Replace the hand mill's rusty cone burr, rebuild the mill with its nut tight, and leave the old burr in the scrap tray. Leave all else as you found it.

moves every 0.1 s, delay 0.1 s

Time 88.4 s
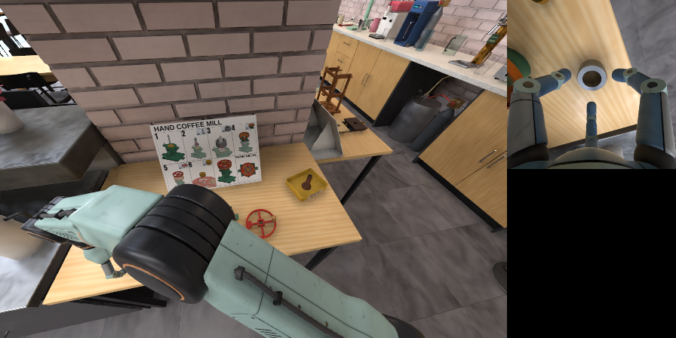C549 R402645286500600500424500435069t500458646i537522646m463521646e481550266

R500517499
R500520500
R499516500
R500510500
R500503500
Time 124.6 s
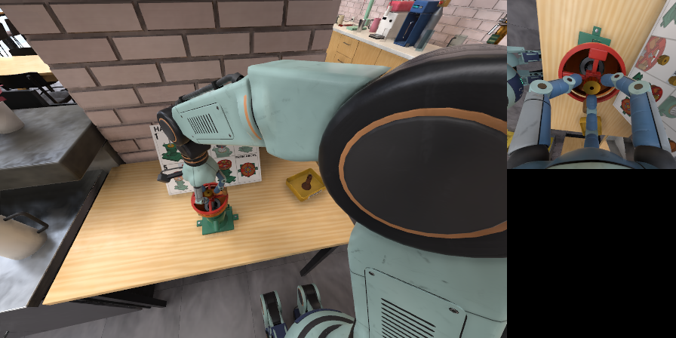C549 R467610322500600500500500600034t500475646i521513646m479513646e529516269

R500500500501446499500
R500500500500446499500
R500500500500445500500
R500500501500445500500
R500500500500445500500
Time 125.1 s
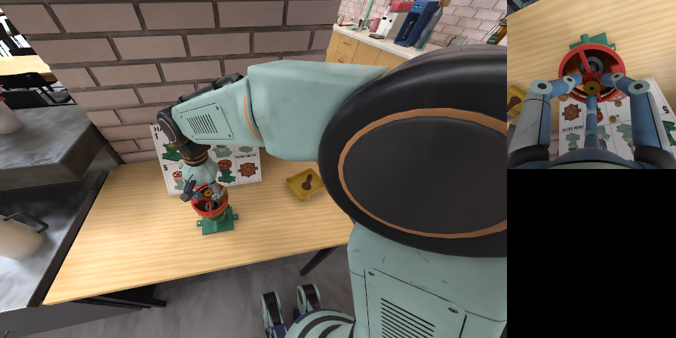C549 R467610322500600500409500542035t500475646i521513646m478513646e529516269

R500500500500447500500
R500500500501446500500
R500500500501446499500
R500500500501445499500
R499500500500445500500
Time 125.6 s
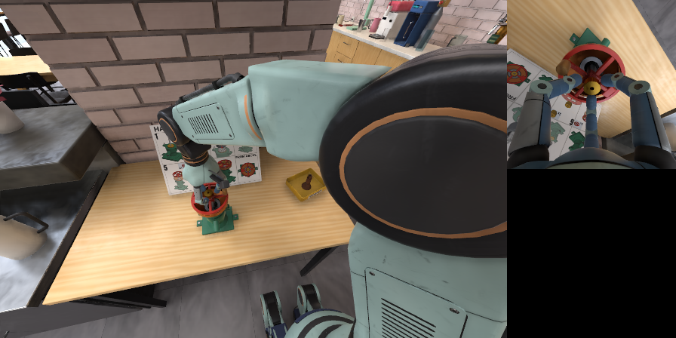C549 R467610322500600500412500453035t500475646i521513646m478513646e529516269

R500500500500446500500
R500500500500445500500
R500500500501445500500
R500500500501449500500
R500500500500468500500
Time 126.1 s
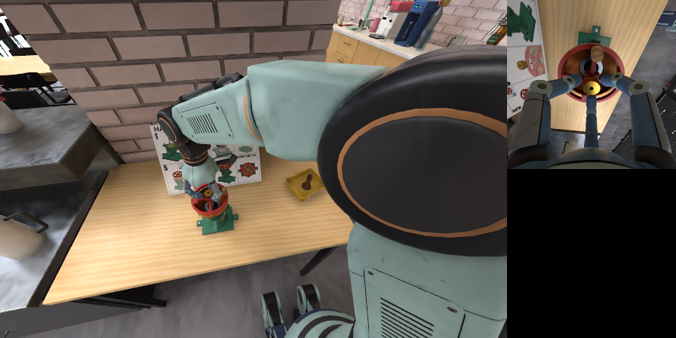C549 R467610322500600500495500400035t500475646i521513646m478513646e529516269

hold
R500500500
R500500500500500500500
hold
R500500500
Rt500504500i497498500m504498500
hold
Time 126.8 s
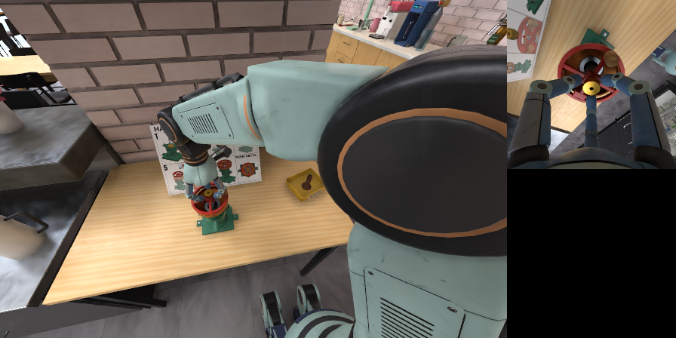C549 R467610322500600500523500403035t500475646i521513646m478513646e529516269

Rt500504500i497498500m504498500
Rt500504500i497498500m504498500
Rt500504500i497498500m504498500
Rt500499500i497498500m500499500
Rt500503499i497498499m504498498
Rt500508496i491495495m511494494
Rt500511495i488493493m513493493
Rt500510496i489494494
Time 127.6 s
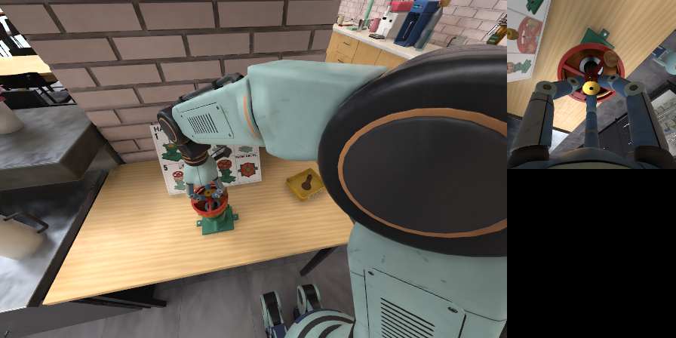C549 R467610322500600500523500403023t500481646i516510646m483510646e529516269

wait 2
R500499500500504500500
R500499500500523500500
R500500500500544500500
R500500500500553500500t500509496i488494494m512491494
R500499500500554500500t500510495i486493493m513490493
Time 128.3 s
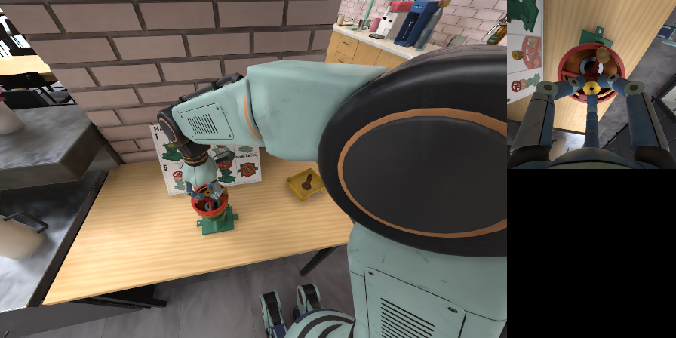C549 R467610322500600500488500401022t500482646i517509646m484511646e529516269

R500500500500555500500t500512495i484492492m515489492
R500500500500556500500t500513494i483492491m515489491
R500499500499556501500
R500500500499555501500
R500500500500555500500
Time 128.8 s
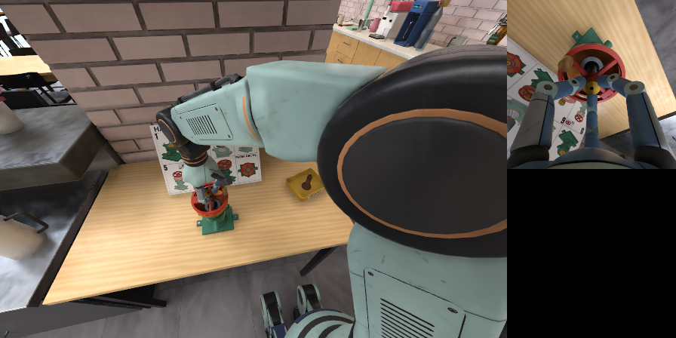C549 R467610322500600500409500459021t500482646i517509646m485510646e529516269

R500499500500555500500
R500500500500555501500
R500500500500556501500
R500499500499555500500i482493491m514488492
R500500500499555500500
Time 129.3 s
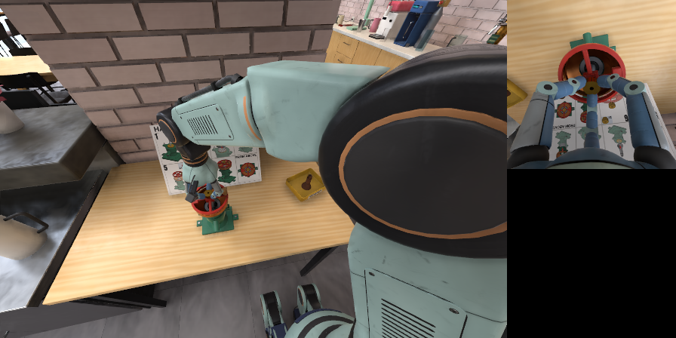C549 R467610322500600501419500558021t500482646i517509646m485510646e529516269

R500500500500556501500
R500500500500555501500
R500500500500555500500
R500500500500554500500
R500500500500554501500
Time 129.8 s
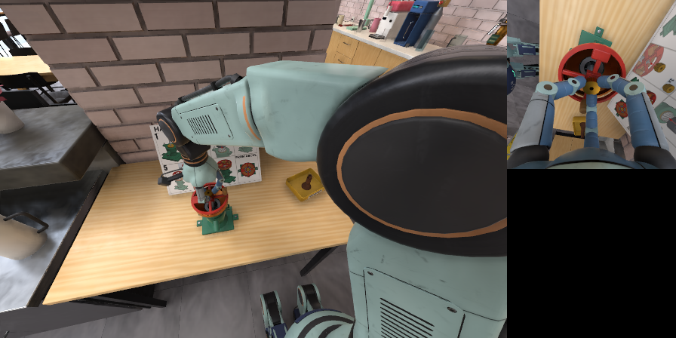C549 R467610322500600500510500599021t500482646i516509646m484510646e529516269

R500500500500555501500
R500500500500555500500
R500500500500555500500
R500500500500556501500
R501500500500555501500
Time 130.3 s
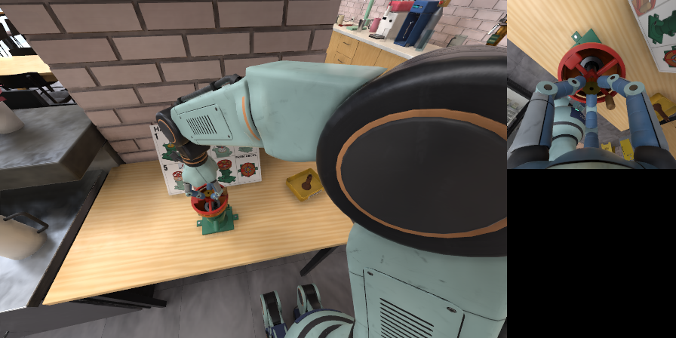C549 R466610322500600500591499542021t500482646i516509646m484509646e529516269

R500500500500556500500
R500500500499552500500
R500500500500532500500
R500500500500512500500
hold
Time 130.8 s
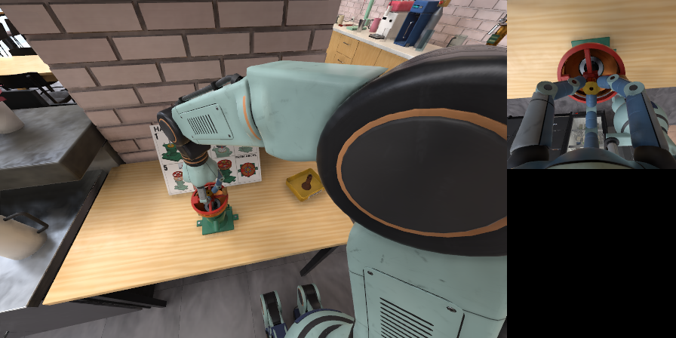C549 R467610322500600500589500455021t500482646i516509646m484509646e529516269

hold
R500499500t500507497i492496496m508494496
Rt500499500i499500500m501500500
R500499500500497500500t500498500i502501500m498501500
R500499500500490500500t500496500i503502500m497502500
R500499500501472500500t500497500i503502500m497502500
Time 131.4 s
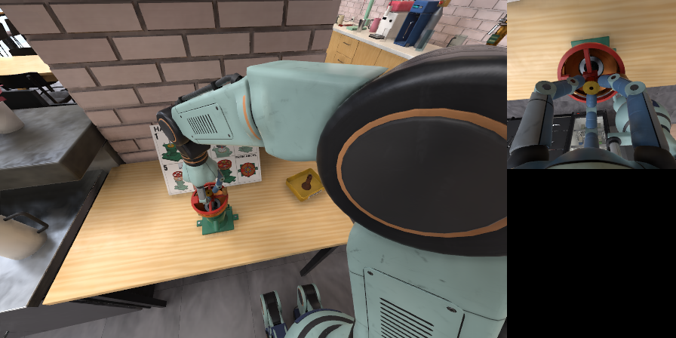C549 R467610322500600500591500458026t500479646i518510646m482510647e529516270

R500500500501455500500
R500500500500448500500t500498500i502501500m498501500
R500500500500447499500t500498500
R500500500500445499500i501501500
R500500500500446500500m499500500
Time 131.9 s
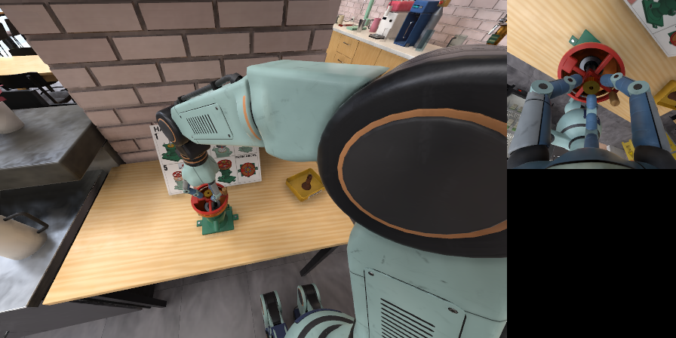C549 R467610322501600500591499542033t500475646i521512646m479512647e529516269

R500500500500445500500i501500500
R500500500500445500500
R500500500500446500500
R500500500500445500500
R500500500500446500500m500501500
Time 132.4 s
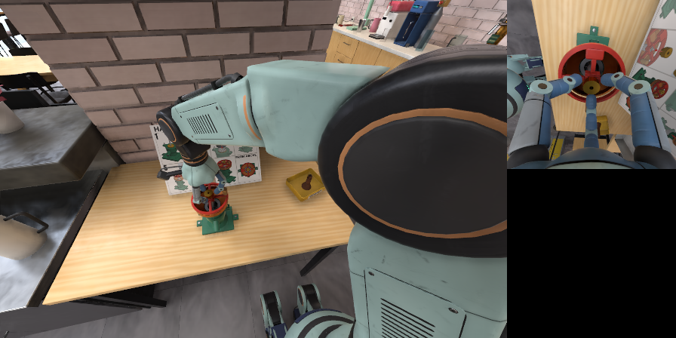C549 R467610322500600500510500599034t500475646i522512646m478512647e529516269

R500500500500446499500
R500500500501444499500
R500500500500446500500
R500500500500446500500
R500500500500446500500
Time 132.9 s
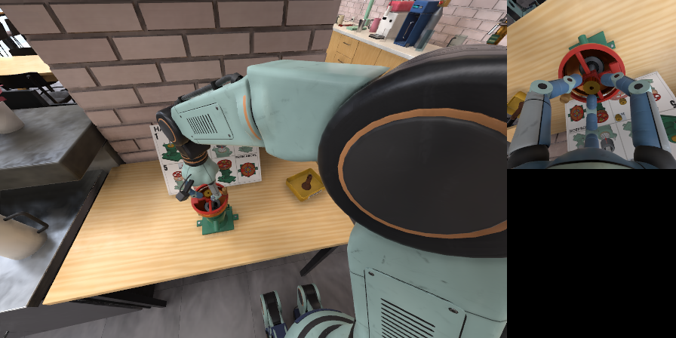C549 R467610322500600500420500560034t500475646i522512646m478513647e529516269

R500500500500446500500
R500500500501445499500
R500500500501445499500
R500500500500446500500
R500500500500445500500
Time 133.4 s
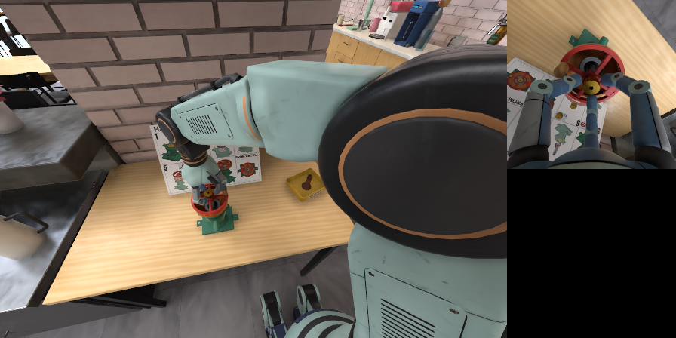C549 R467610322500600500412500453034t500475646i522512646m478513647e529516269

R500500500500445500500
R500500500500446499500
R500500500501445499500
R500500500501445500500
R500500500500450500500
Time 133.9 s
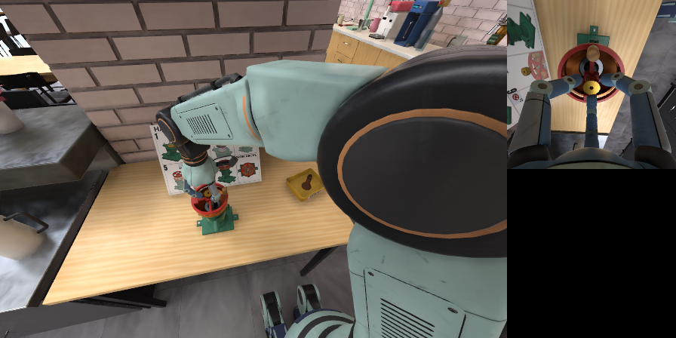C549 R467610322500600501495501400034t500475646i522512646m478513647e529516269

R500500500500469500500
R500500500500489500500
R500500500500498500500
hold
Rt500505500i496498500m504497500
R500501500
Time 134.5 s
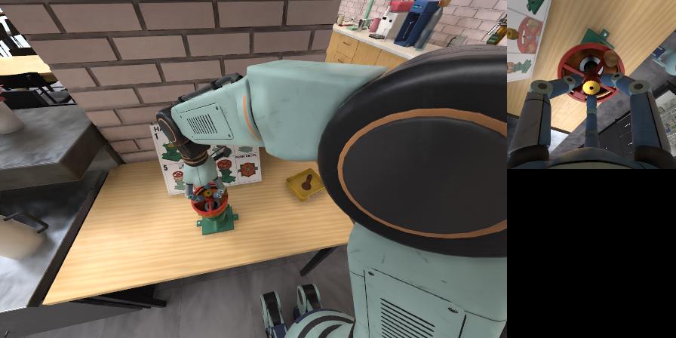C549 R467610322500600500523500403034t500475646i522512646m478513647e529516269

Rt500505500m504497500
Rt500505500i496498500m505497500
Rt500499500
Rt500501499i500501500m501499499
Rt500506497i494497497m507496496
Rt500512495i487493493m514492492
Rt500515494i483490491m518490490
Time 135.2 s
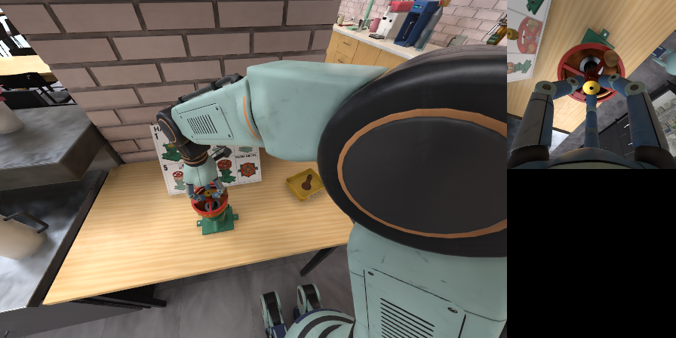C549 R467610322500600500523500403024t500480646i518510646m483510647e529516269

Rt500514494
Rt500509496i489494495m512492494
hold
R501500500500504500500
R501500500500523500500
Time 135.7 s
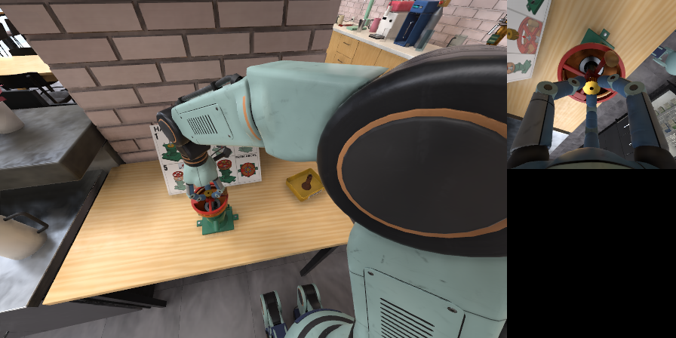C549 R467610322500600500522500403022t500482646i517509646m484509646e529516269

R500500500500544500500
R500500500499554500500t500511495i488492493m514491492
R500500500499555501500t500512494i486491492m516490491
R500500500500554500500t500514494i484490491m517490490
R500500500500555500500i484491491
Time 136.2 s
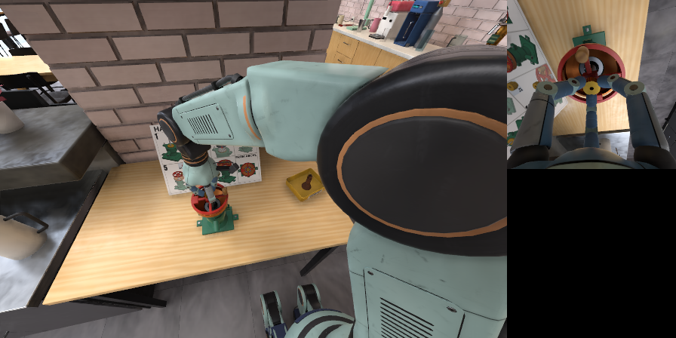C549 R467610322500600500434500425021t500482646i516509646m484510646e529516269

R500500500500556500500t500513494m517489490
R500500500500556500500
R500500500499555501500
R500500500499555501500
R500500500500556500500
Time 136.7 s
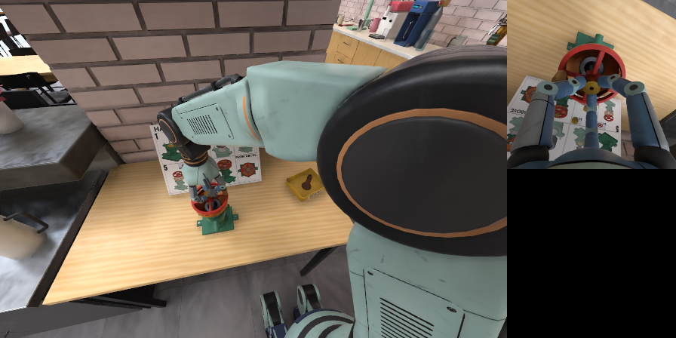C549 R467610322500600500401500510021t500482646i516509646m484509646e529516270

R500500500500555500500
R500500500500555501500
R500500500500556501500
R500500501500555500500
R500500501499555500500
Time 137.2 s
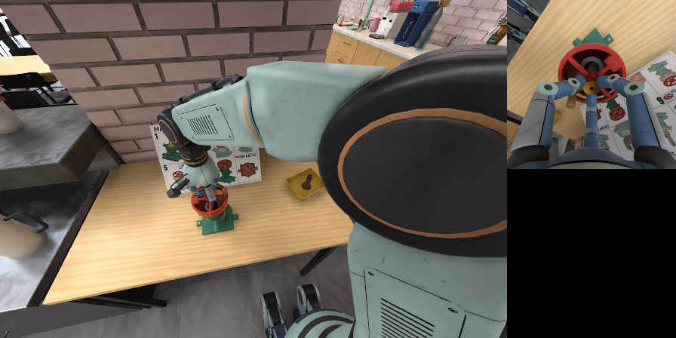C549 R467610322500600500459500591021t500482646i516509646m484509646e529516269

R500500500500555501500
R500500500500556501500
R500500501500556500500
R500500501500555500500
R500500500500556500500
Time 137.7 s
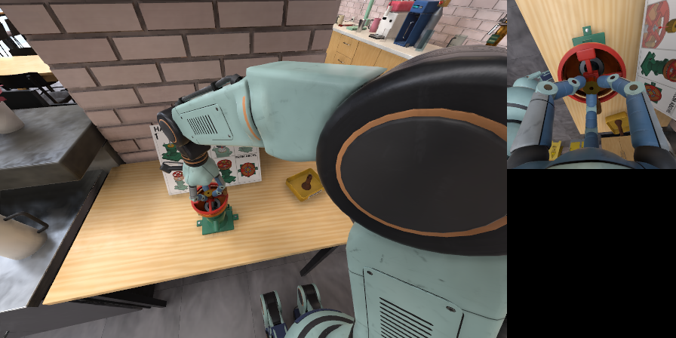C549 R467610322500600500566500575021t500482646i516509646m484509646e529516270

R500500500500555500500
R500500501500555500500
R500500501500555501500
R500500501500556501500
R500500500500551500500
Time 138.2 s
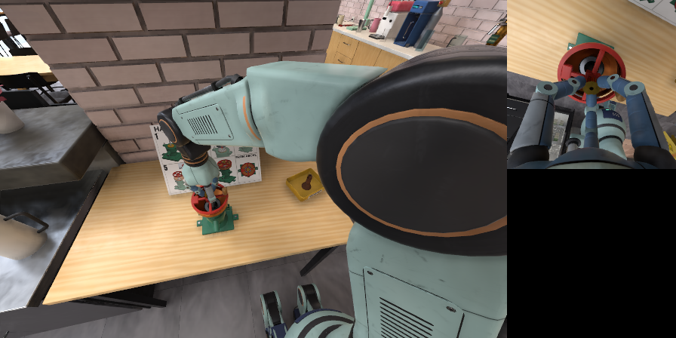C549 R467610322500600500600500492021t500482646i516509646m484509646e529516270

R500500500500532500500
R500500501500511500500
Rt500512495i487492493m514491493
Rt500510495i489493494m512492494
Rt500508496i491494495m510494495
Rt500503499i497498499m504498498
R500499500t500499500i501500500m499500500
R500499500500497500500t500497500i503501500m498501500
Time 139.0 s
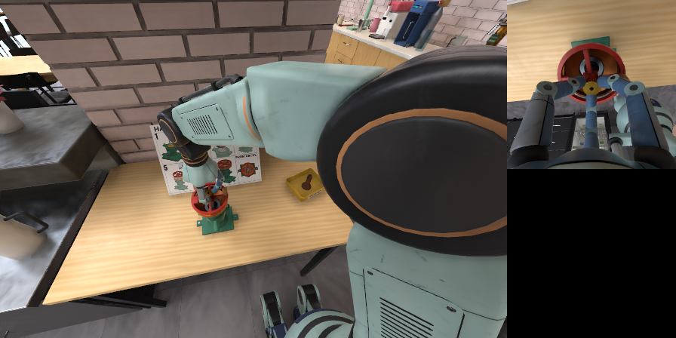C549 R466610322500600500589500454023t500481646i517510646m483510647e529516270

R500499500500490500500t500495500i504502500m497502500
R500499500500473500500
R500500500500455500500m498502500
R500500500500447500500t500499500m498501500
R500500500501445499500t500499500i501501500
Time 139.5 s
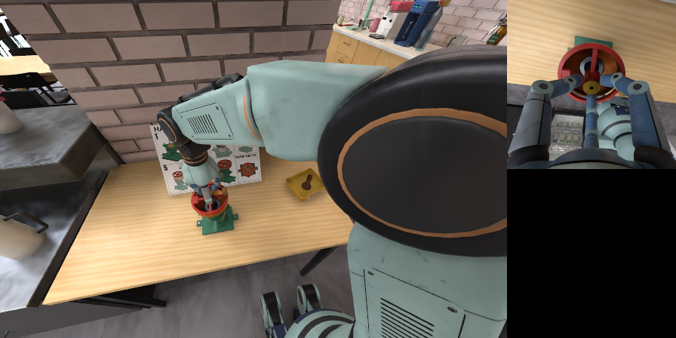C549 R466610322500600500600500491032t500476646i521512646m480512647e529516269

R500500500501446500500
R500500500500445500500t500499500
R501500500500445500500
R500500500500445500500
R500500500500445499500
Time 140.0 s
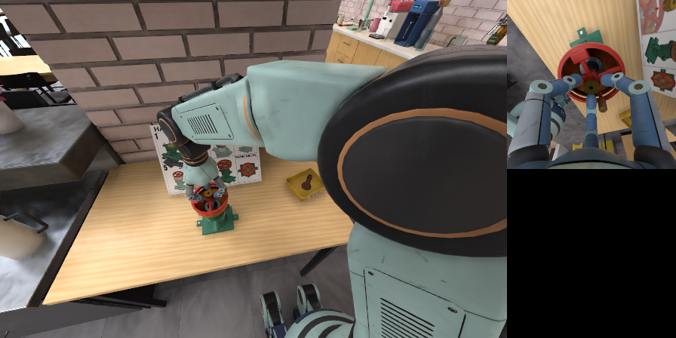C549 R467610322500600500550500587034t500475646i521513646m478512647e529516269

R500500500500445499500m500501500
R500500500500446500500
R500500500500445500500
R500500500500445500500
R500500500500445500500
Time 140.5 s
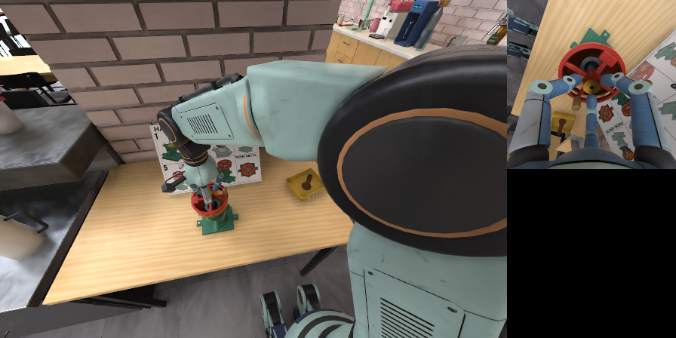C549 R467610322500600500460500592034t500475646i521513646m478513647e529516269

R500500500501447500500
R500500500501445500500
R500500500500445500500
R500500500500445499500
R500500500500445499500
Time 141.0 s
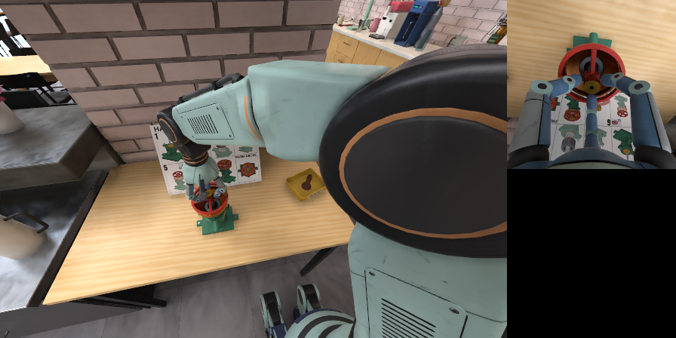C549 R467610322500600500400500503034t500475646i521513646m478513647e529516269

R500500500500445500500
R500500500501446500500
R500500500501446500500
R500500500500445500500
R500500500500446499500
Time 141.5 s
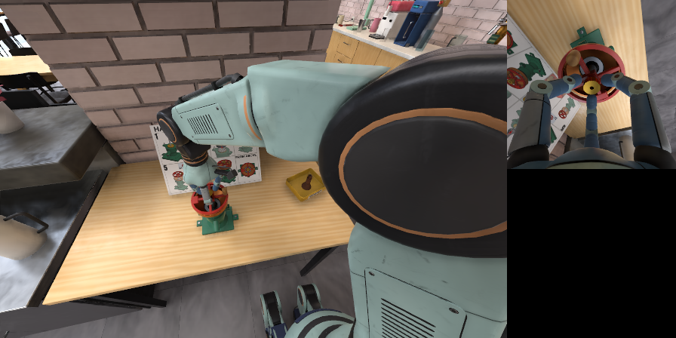C549 R467610322500600500438500421034t500475646i521513646m478513647e529516269

R500500500501445500500
R500501500501449500500
R500500500500468500500
R500500500500488500500
R500500500500498500500
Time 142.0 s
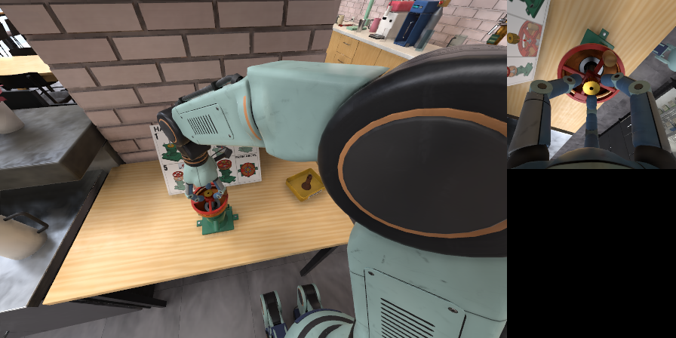C549 R467610322500600500522500402034t500475646i521513646m478513647e529516269

hold
Rt500505500i497498500m504497500
hold
Rt500505500m505497500
Rt500505500i497498500m505497500
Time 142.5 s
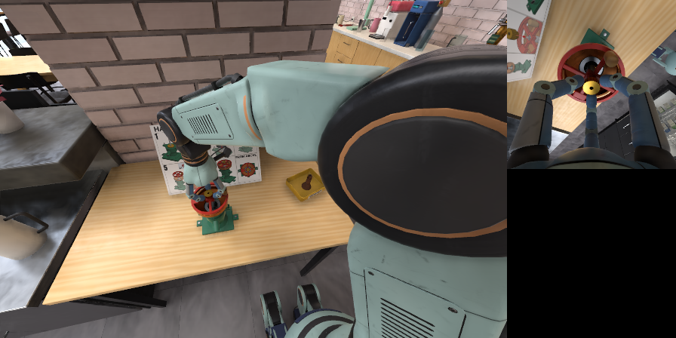C549 R467610322500600500523500403027t500479646i519511646m481511647e529516269

Rt500505500i497498501m505497500
Rt500499500i497498501m500500499
Rt500502499i499499499m503498498
Rt500508497i493496496m510494495
Rt500513495i487493493m516491492
Rt500511495i489493494m515492493
Ri489493494
R500500500
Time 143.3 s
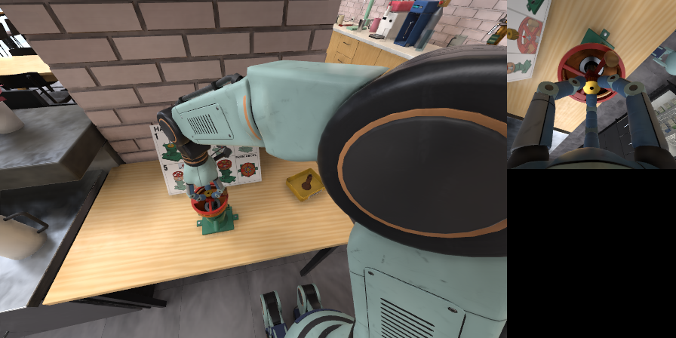C549 R467610322500600500523500403021t500482647i516510646m484509647e529516269

R500501500500504500500
R500501500500524500500
R500500500499544500500
R500501500499552500500t500511495i486493493m514489492
R500501500500555500500t500513494i484493492m515488491
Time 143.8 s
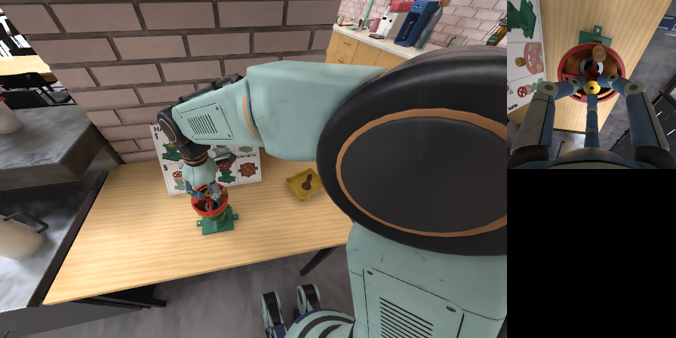C549 R466610322500600500479500402021t500482646i517509646m485510647e529516270

R500500499500556500500t500514494i482492491m517487490
R500501500499555500500t500514493
R500501500499555500500i483492491
R500500500500556500500
R500500500500556500500
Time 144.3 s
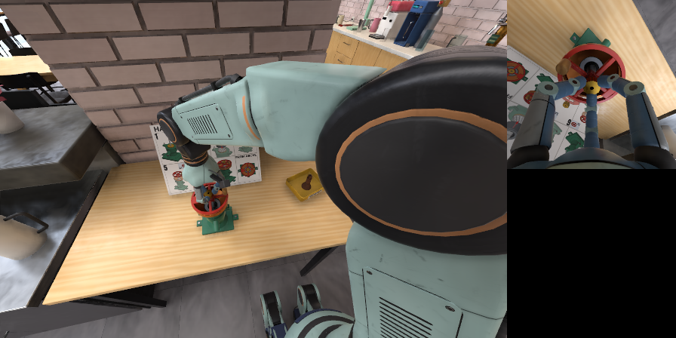C549 R467610322500600500405500469020t500482646i516509646m485509647e529517270

R500501500500556500500
R500501500500556500500
R499500500500555501500
R499501500499555501500
R500501500499555500500
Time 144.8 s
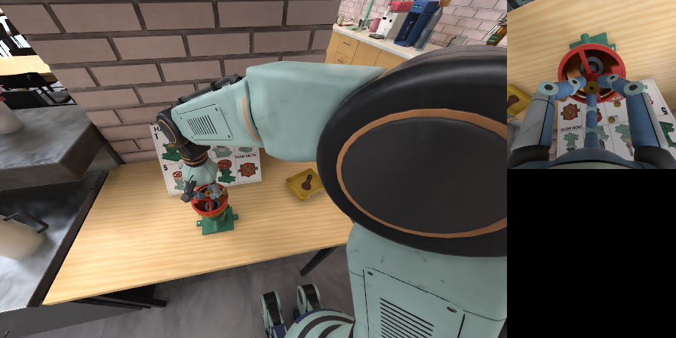C549 R466610322500600500433500574021t500482646i516509646m484509647e528517270

R500501500500555500500
R499501500500555500500
R500500500500555501500
R500501500500555501500
R500501500500555500500
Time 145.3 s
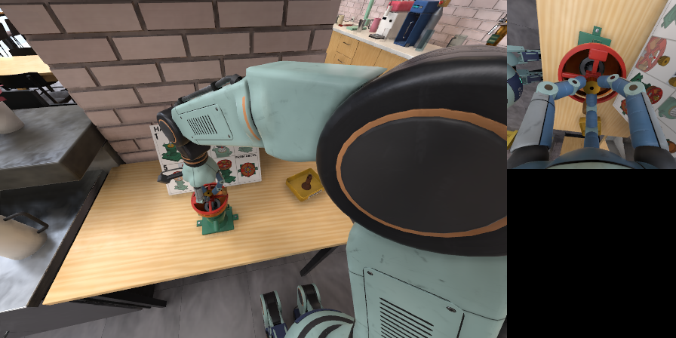C549 R467610322500600500529500596021t500482646i516509646m484509647e529516269

R500501501499556500500
R500501501500555500500
R500501500500554500500
R500501500500555500500
R500501500500555500500m516487490
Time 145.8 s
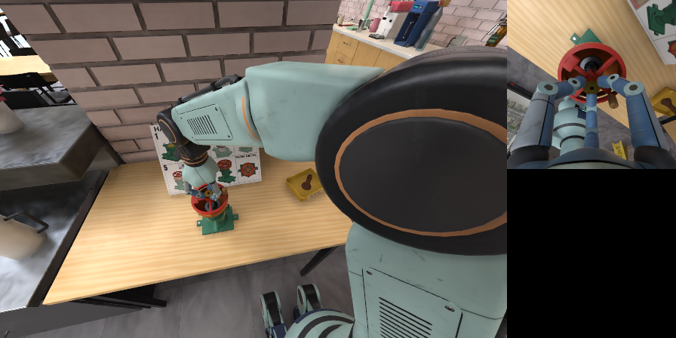C549 R467611322500600500597500523021t500482646i516509646m484509647e528517270

R500501500500556500500
R500501500500551500500
R500501500500532500500
R500501500500512500500
hold
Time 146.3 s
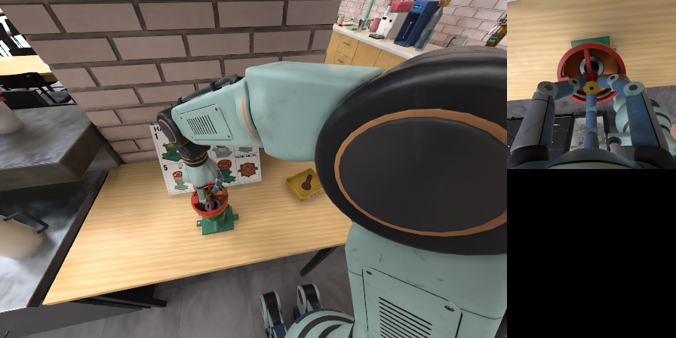C549 R466611322500600500589500454021t500482646i516509646m484509647e528517270

R500501500500500500500
hold
Rt500511495i487494493m513491493
R500500500t500504499i495498498m504497498
R500499500500499500500t500499500i501500500m499500500
R500499500500496500500t500497500i503502500m497501500
R500499500500490500500t500495500i504502500m496502500
R500499500500472500500t500494499i505503500m495503499
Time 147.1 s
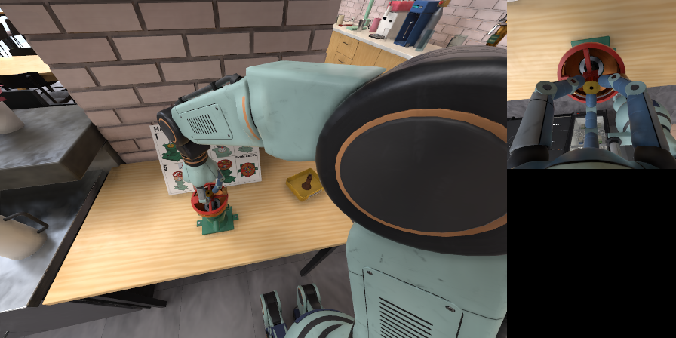C549 R467610322500600500590500457026t500479647i518510646m482510647e529517270

R500499500501455500500t500496500i503502501m496503500
R500500500501447500500m498502500
R500500500500445500500
R500500500500444500500
R500500500500445500500
